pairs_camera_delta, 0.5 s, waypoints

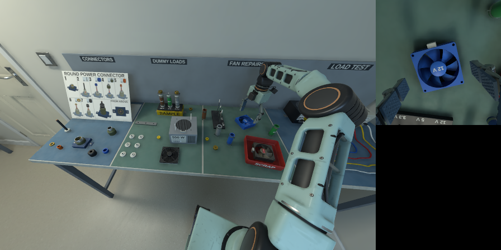R 376 -62 777, 0 69 72, 37 67 -64, 112. Camera 590, 0 -69 -72

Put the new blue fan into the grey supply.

position x=-2 y=+34 z=+38 grip=-5
